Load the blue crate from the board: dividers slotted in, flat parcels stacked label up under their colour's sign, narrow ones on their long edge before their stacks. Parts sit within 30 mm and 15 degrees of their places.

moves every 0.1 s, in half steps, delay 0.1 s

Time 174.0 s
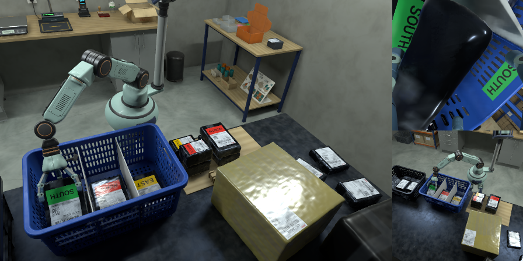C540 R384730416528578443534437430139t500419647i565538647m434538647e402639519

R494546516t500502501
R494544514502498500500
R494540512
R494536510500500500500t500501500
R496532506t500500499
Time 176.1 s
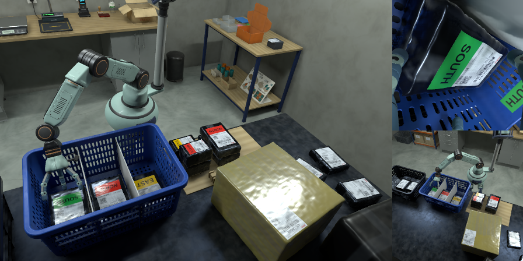C540 R379737425528578443534437430141t500421648i567539647m433539647e400637521

R500384500t500502499
R500382500t500503500
R504384502
R514390510
R540414532
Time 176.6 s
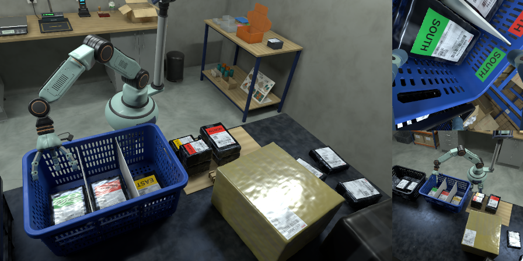C540 R380706426528578444534437430140t500422647i567539647m433539647e405624530

R560444548
R546470534
R518492512
hold
hold
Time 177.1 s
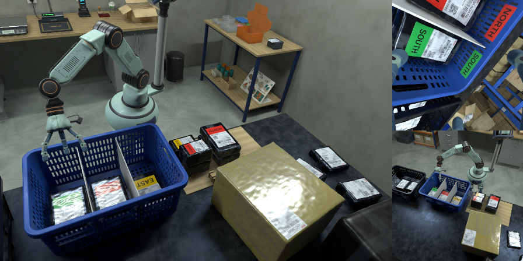C540 R390692434528578443534437430140t500422647i567539647m433539647e413614541

hold
hold
R542500530t500511500i490494500m510494500
R586502558502496500500t500512500
R606498574502496502500i490494500m510494500
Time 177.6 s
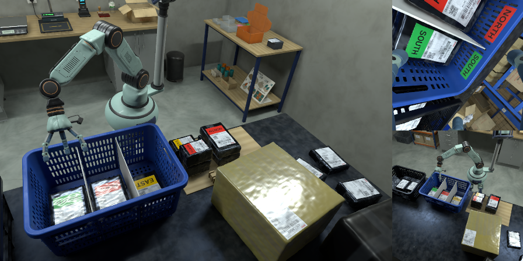C540 R393693436529578444534437430136t500424647i565538647m434538647e415612543

R604500572502496502500t500506500i492495500m508495500
R602502570502494500500t500504500i496498500m504498500
R602502568502494500500t500505500i496498500m504498500
R602500568502496500500t500495500
R602500570502496500500t500495500i497498500m503498500
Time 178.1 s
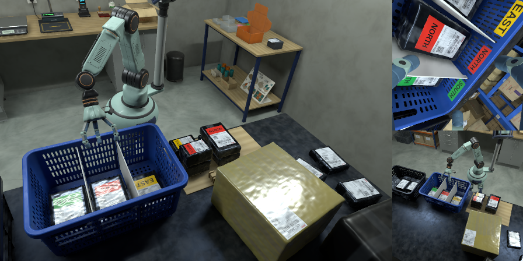C540 R424693457530578446538438431107t500438647i553531647m447531647e433601566

R600500570502494500500t500503500i499499500m501499500
R600502570502494500500t500503500i499499500m501499500
R602502570504494500500t500506500i501500500m499500500
R602500568t500501500i499499500m501499500
R600500568502496500500i500501500m500501500
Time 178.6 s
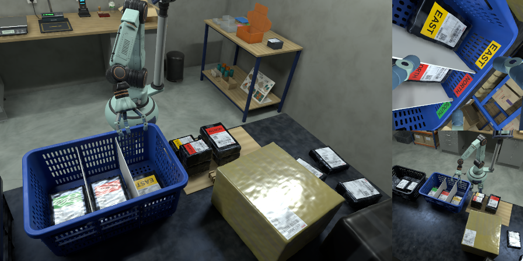C540 R449693475531579448541439432105t500437647i551530647m448530647e438598583

R602500568502494500500t500501500
R602500568i501501500
R600500568502494498500i501500500m499500500
R600498568502494498500
R602498566502494500500
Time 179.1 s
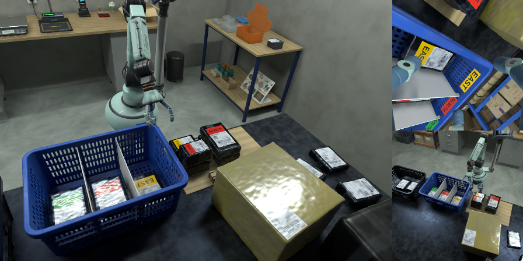C540 R477693495532580450544440433104t500439647i552530647m449530647e433597597

R602498566502494500500
R602500566
R600502568502496498500
R600506570502494498500
R600512572502492500500
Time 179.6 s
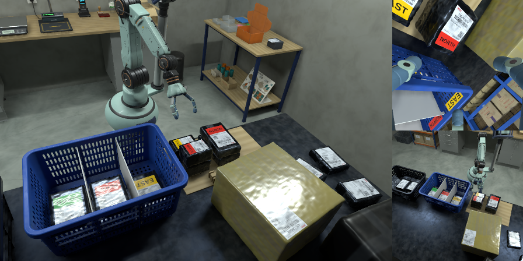C540 R504693514534581452547441434104t500439647i552530647m448530647e426597594

R598518576500492500500
R592526576500492498500
R590530580500490498500
R584536580500490498500
R582542580500490498500
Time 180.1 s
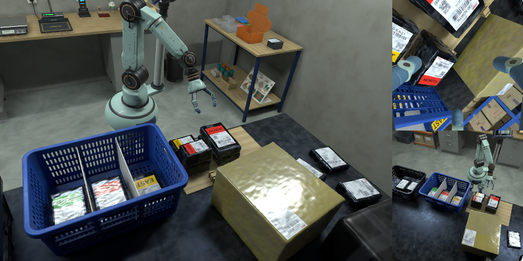C540 R529698536538581454551441438104t500439647i552530647m448530647e437597584

R578556576500490498500
R572568566498490498500
R560588552498488498500
R546600536500490498500
R526570518500494498500
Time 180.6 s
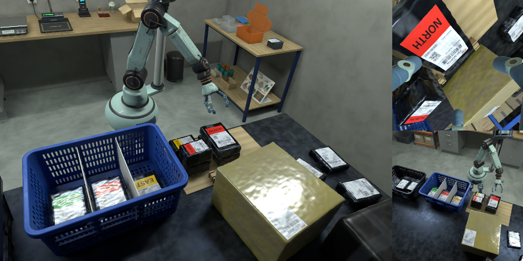C540 R549715556543579456556439444104t500439647i552530647m448530647e461603582

R508526504
R498504498
hold
R502502492
R512506456
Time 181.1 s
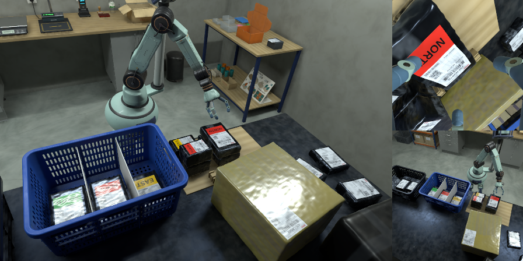C540 R552724559545579457557438446104t500439647i552530647m448530647e470606582

R524510412
R530514386
R530514384500502500500
R530512388
R530510388
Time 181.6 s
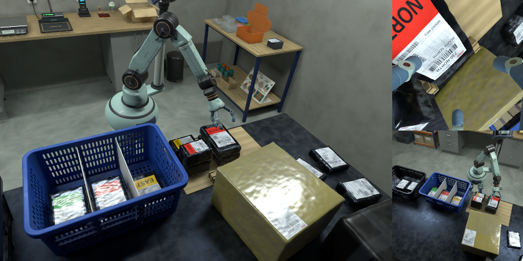C540 R560727534544579458557439445104t500439647i552530647m448530647e477612571

R530512384
R530512386
R530516390
R530522400
R524538426500502500500
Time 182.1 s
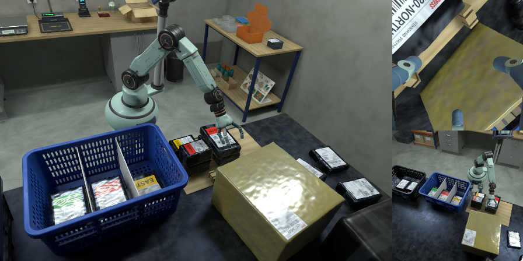C540 R567731506544579458557439445104t500439647i552530647m448530647e483620560

R516552458
R504544492
R492524520
R484510538
R480502544
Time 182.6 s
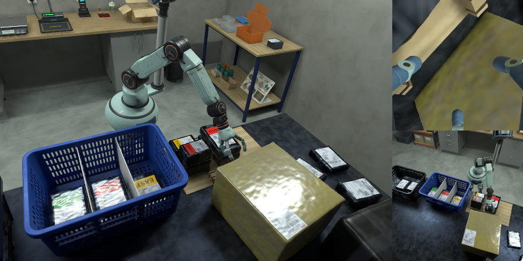C540 R570741497544579457556439444104t500439647i552530647m448530647e489629554

R478502546t500500499
R478502546t500498499
R478502546
R478498542
R486472526t500497500
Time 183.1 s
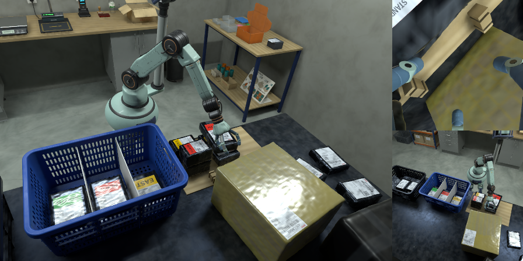C540 R564742509544579457556438445103t500442647i552530647m448530647e486624559

R496442512t500497500
R492444534500506500500t500499500
R484464568498514498500
R476484592496518498500t500501500
R474500602498520500500
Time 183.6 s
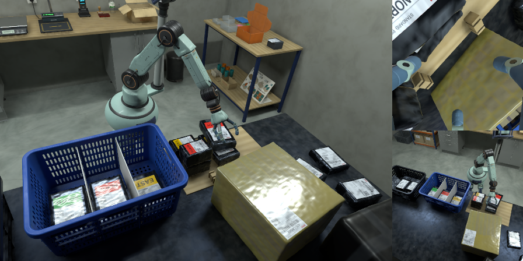C540 R560731520542578454553438442104t500439646i552530647m448530647e480615567

R474506606498520500500
R474506608498520498500
R474506608498520498500
R474506608498522498500
R474506606498522498500
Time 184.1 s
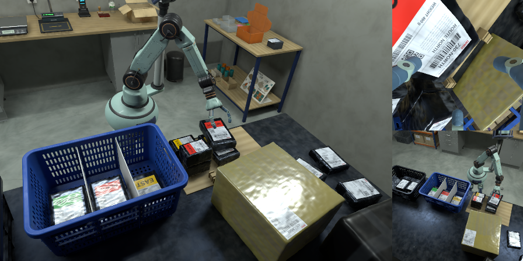C540 R552731549534576445540435435104t500440646i552530647m448530647e480612581

R474506606498520500500
R474508606498520500500
R476506602498520498500
R484504564500512500500
R494502522500504500500
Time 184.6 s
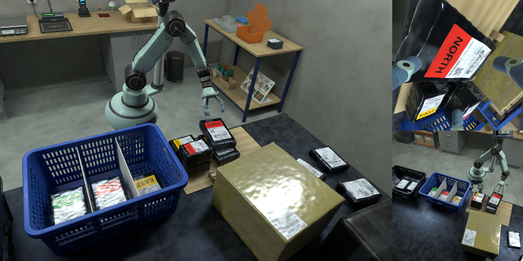C540 R544733578524574437526433430104t500440646i552530647m448530647e484614597

hold
hold
hold
hold
R502528510484502496500
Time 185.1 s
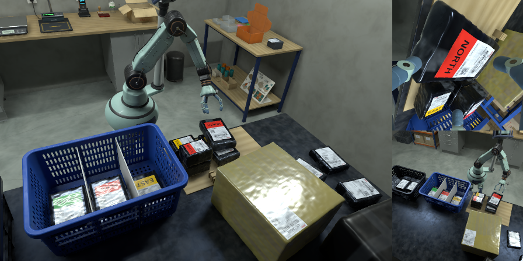C540 R543733581523574437524433430104t500440646i552530647m448530647e484614599

R502554518468502490500
R504566526460500488500
R504564522460500488500
R504560510460500488500
R508554498464500490500
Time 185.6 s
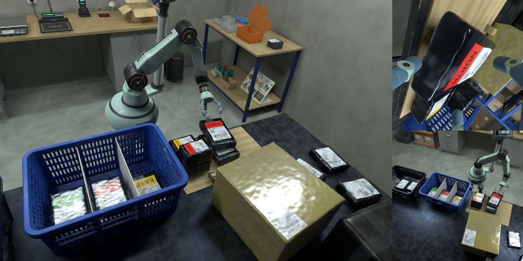C540 R543745585527553419517415450104t500440647i552530647m448530647e500632613

R512534476476500492500
R514512456488500496500
R514502448
R514500454
R508500474
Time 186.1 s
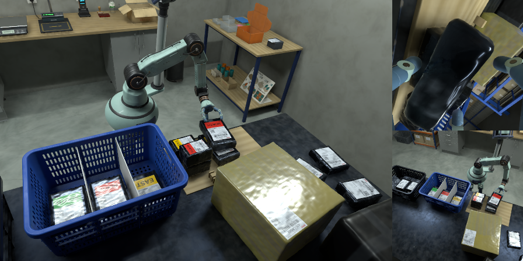C540 R547753577529534411512406468104t500440647i552530647m448530647e510647615

hold
hold
R500500500
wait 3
R500502500
hold
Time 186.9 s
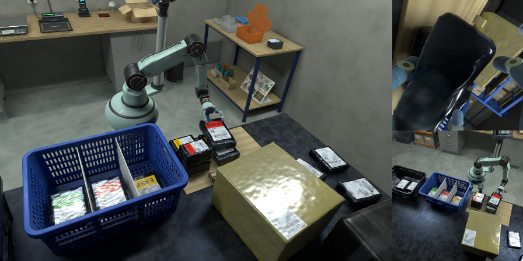C540 R548753573529534411512406468104t500440647i552530647m448530647e511647612

hold
hold
Rt500512500i490494500m510494500
hold
Rt500510500i490494500m510494500
Rt500493500i490494500m510494500
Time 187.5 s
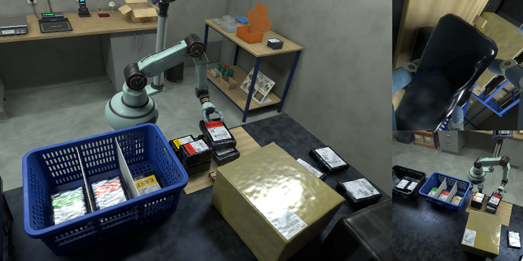C540 R548753573529534411512406468086t500449647i544525647m456525647e511647612

Rt500492500i490494500m510494500
Ri489494500m511494500
Ri489494500m511494500
R500500500i489493500m511494500
Rt500518499i484490494m516490494
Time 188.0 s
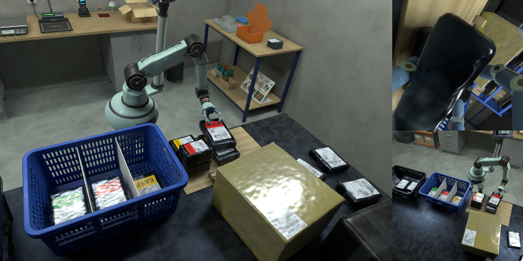C540 R548753573529534411512406468072t500441647i531520647m469519647e511647612

Rt500533495i471481484m529482484
Rt500543489i463475472m537476472
Rt500538490i470475477m530476477
R500484498t500538488i477474481m524474480
R500452498i483475486m517475485
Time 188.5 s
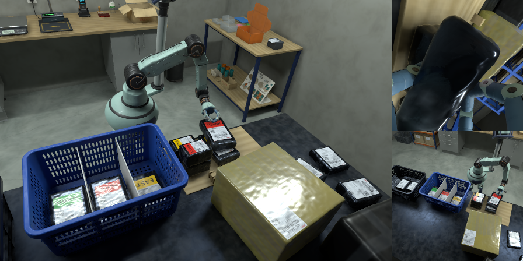C540 R548752573529532410511405470041t500453645i506519638m494518638e511648613

R500424494508498502500
R502410488508496502500i484476485
R504402482508496502500i484477483m517477482
R506396476508494504500m518478482
R508394470510494504500
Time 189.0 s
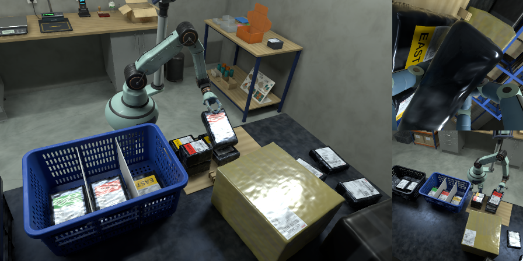C540 R549730571531539413514408464036t500454645i504515640m494515640e499629606

R508396468508494502500
R506398468508494502500
R504398466508492502500
R498400458508494504500
R492406450508494504500
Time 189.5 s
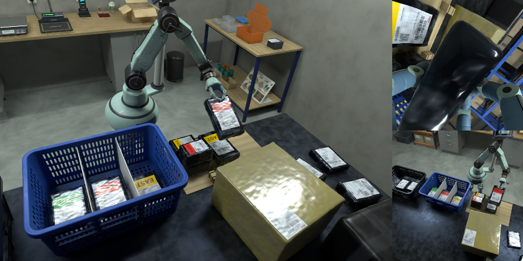C540 R551703562536549421520413455036t500454645i505515640m494515640e475608593

R486412440508496502500
R478420434508496502500
R472428428508496504500
R464436424506498504500
R460446420506500504500
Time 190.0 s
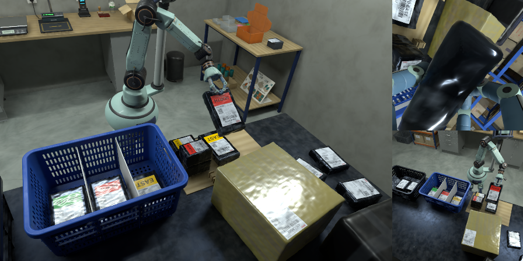C540 R546681543537559428526419447036t500454645i505515640m494515640e450599584

R456456418506500504500
R452462416506500504500
R450464414506500504500
R448466414504500504500
R446468416504502504500
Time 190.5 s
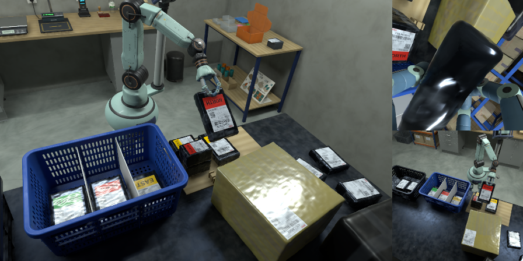C540 R534671520535566433530425441036t500454645i505515640m494515640e434597585

R442472418504502504500
R436476422504500502500
R430478426504500502500
R426482428502500502500
R422488432502500504500
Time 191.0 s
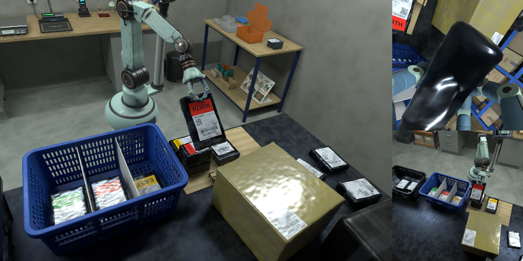C540 R517664497533571438531429437036t500454645i505515640m494515640e430597589

R416492438
R412496444500502502500
R408500450
R406504454
R404508456
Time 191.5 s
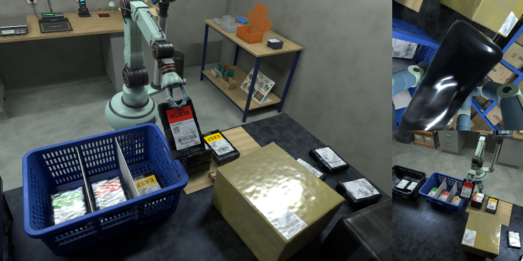C540 R491664479532572439532431435036t500454645i505515640m494515640e433597594

R404510458
R406510460
R404510460500502502500
R406510460
R406510460
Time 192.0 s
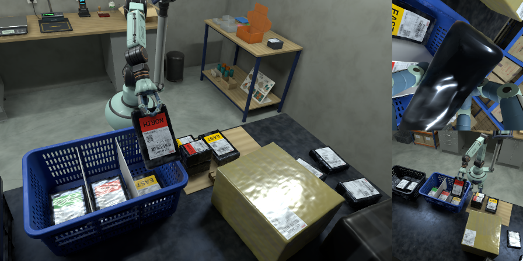C540 R467667468532573439532431435036t500454645i505515640m494515640e437597591

R406510458
R406508458
R406508460
R406508460
R410508460
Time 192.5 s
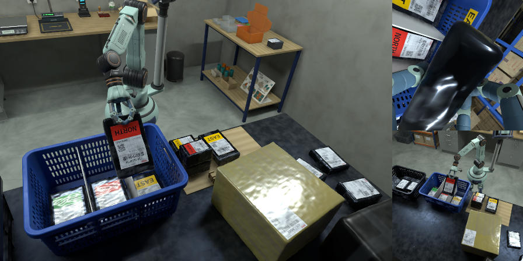C540 R439670455531573439532431435036t500454645i505515640m494515640e436598575

R418508464
R424506468
R438504472
R454504480
R474502490
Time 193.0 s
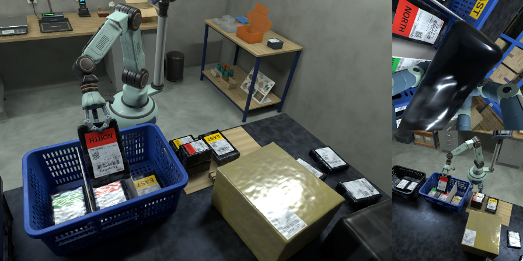C540 R421672446531573439533431435036t500454645i505515640m494515640e431601565

R490498498
R498496500
R500496500498502498500
hold
hold
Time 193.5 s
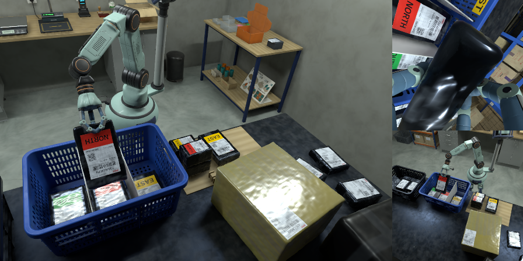C540 R418673445531572438532431435036t500454645i505515640m494515640e430602562

hold
hold
R500496502
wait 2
R500498502
hold
R502502500
R508532486
R514566474
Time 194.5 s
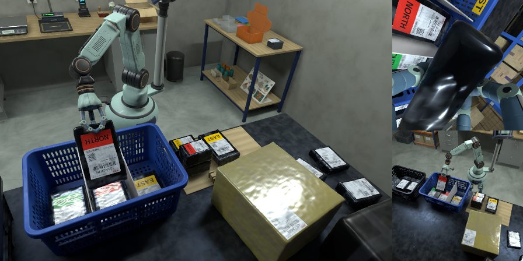C540 R419674445531572438532431435036t500454645i505515640m494515640e430602562

R516582466498498500500
R516580468
R514574472
R512570476
R508554484
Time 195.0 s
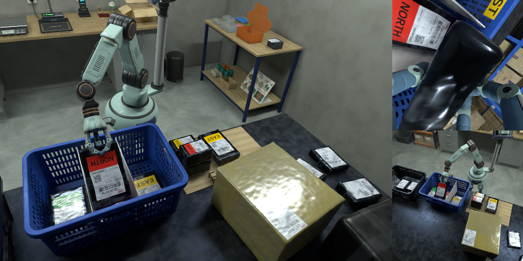C540 R423698436531572438532431435036t500454645i505515640m494515640e427608547

R504536492
R502528498
R502524500
R502514500
R500502500
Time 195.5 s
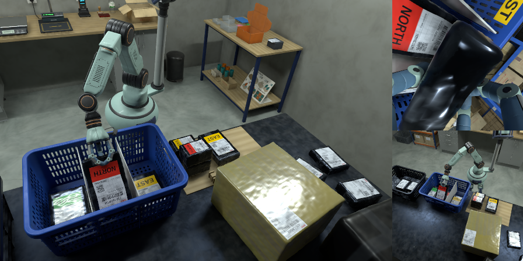C540 R424706435531572438532431435036t500454645i505515640m494515640e426611543

hold
hold
R502500498500500500500t500528493i485486488m516486487
R502502496t500510499i495494497m505494497
R502504496t500499500i501500500m499500500
R502502496t500497500i503501500m497501500
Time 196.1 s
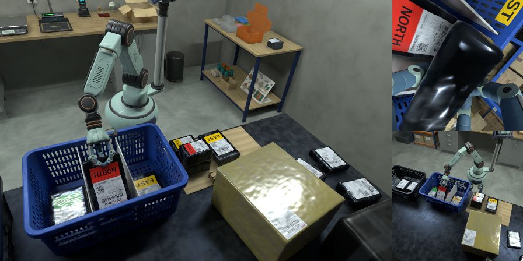C540 R424707434531573439532431435038t500453645i505516640m494516641e426612542

R502504496t500496500i504502500m496502500
R502506496t500485501i528513505m472513505
R502506496t500469499i543516506m458516506
R502504496t500465497i551520505m451519505
R502504496i537513501m464513501
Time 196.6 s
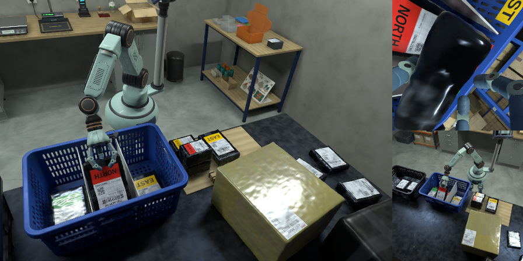C540 R425708433531572438532431435077t500434646i527525646m472525646e426612541

R502506496t500492499i521508499m479508499
R502506494
R504506494t500506503i504501499
R504506494t500507504i502500500
R502508494t500510504
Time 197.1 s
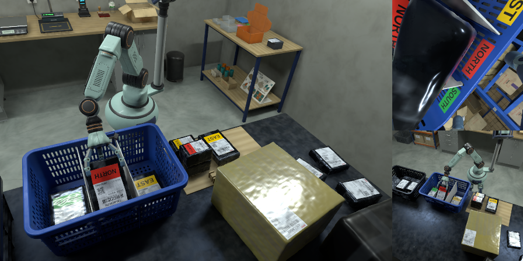C540 R425709432531572438532431435142t500409643i564538647m435538647e426613539

R498522502t500510504
R494536512t500509504m499500500
R492544518t500506503
R492546516t500505503
R494546516t500505502
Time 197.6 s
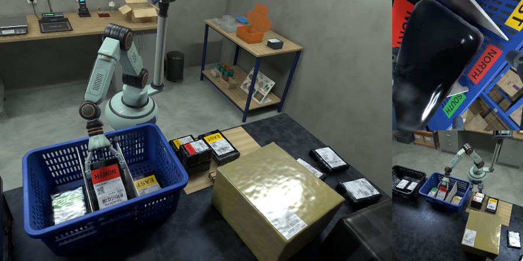C540 R424716434531572438532431435140t500418647i566538647m434538647e425615537

R494546516
R494542512t500503501
R496540510t500501500
R498534508t500499500
R498528506
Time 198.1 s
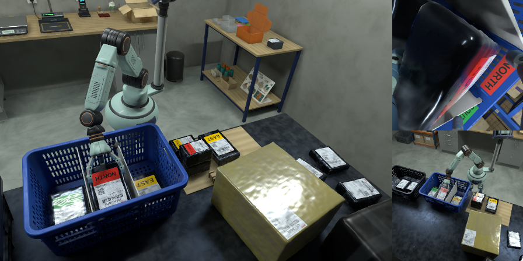C540 R422728438531572438532431436138t500421648i566538647m434538647e423618533

R498516504t500500499
R500504500t500501500
hold
hold
R498500506t500503501i502501500m498501500
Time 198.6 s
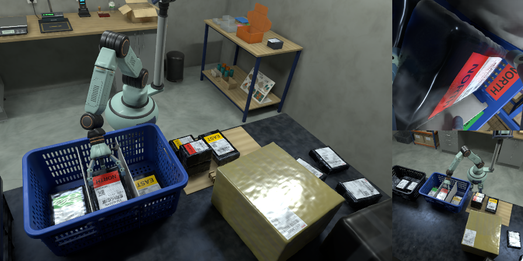C540 R422732439531572438532431436141t500417646i566538647m434538647e423620531

R496500512t500504501
R494498514
R494498514
R492494516t500504501
R492486514t500505501
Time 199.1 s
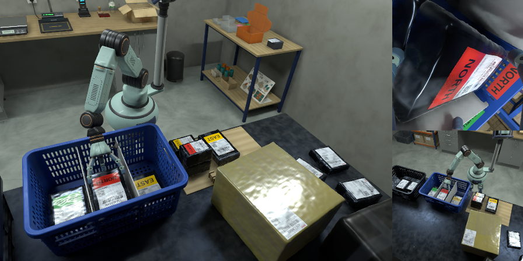C540 R421732442531572438532431436142t500418646i568539647m432539647e422619532

R494464510t500505501
R498438508t500501500
R498412504
R500394502
R504388504
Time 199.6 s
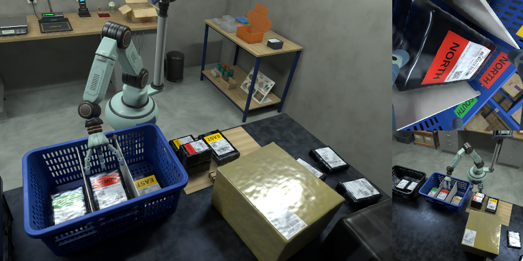C540 R420719444531572438532431436140t500423647i568539647m432539647e424612541

R514392510
R540418530
R560444546
R546470534
R516492512
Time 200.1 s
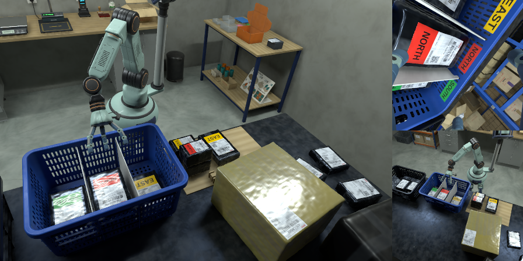C540 R427694451531572438532431435140t500422647i568539647m432539647e431602560

hold
hold
hold
hold
R544500534502498500500t500511500i490494500m510494500
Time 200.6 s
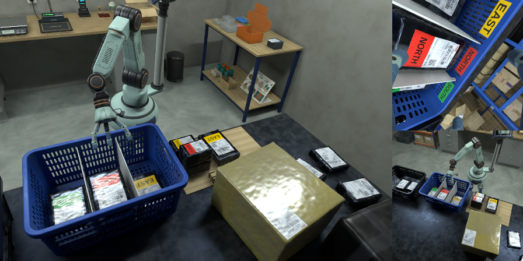C540 R429692452531572438532431435140t500422647i568539647m432539647e432602562

R586500566504494502500
R602500582504492504500t500510499i491494499m509495499
R600500580504492502500t500505499i492495499m508495499
R598502576504494502500t500504500i496498500m503498500
R600502578504492502500t500504500i496498500m504497500
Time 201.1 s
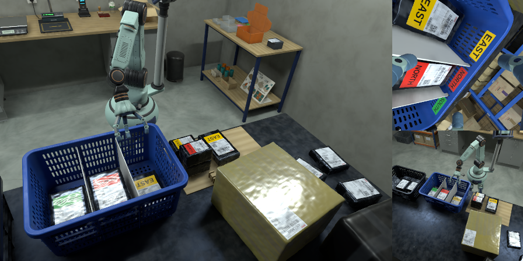C540 R450693469533574441536433435114t500435647i556532646m444533647e438598578

R602500578504492502500t500495500i497499500
R600500578506492502500t500495500i496498500m504498500
R598500576506492500500t500503500i499500500m501500500
R598498574504492500500t500504500i498499500m502499500
R598498572504492500500t500504500
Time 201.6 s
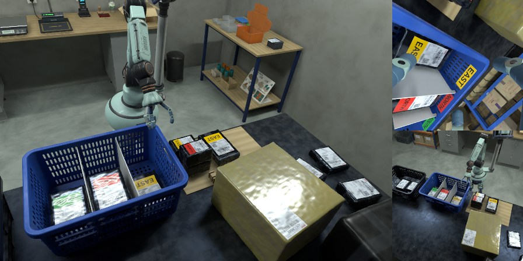C540 R477693491534577446542436435108t500434647i551530646m448530647e434597595

R594498570504492502500t500503500i501500500m499500500
R594500572506492502500m499500500
R598502574506492500500
R600506578504492500500
R600512580504490502500
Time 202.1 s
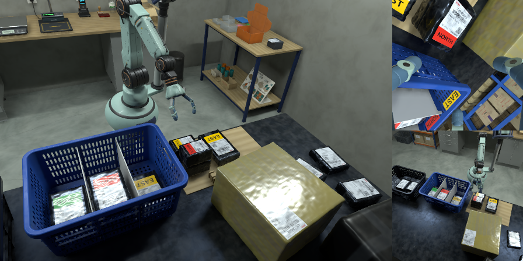C540 R503693511536580451547440436104t500440647i552530646m448529647e427597594

R598518582502490500500
R594524584502490500500
R590532586502488500500
R586538588500486498500
R580550584498486498500
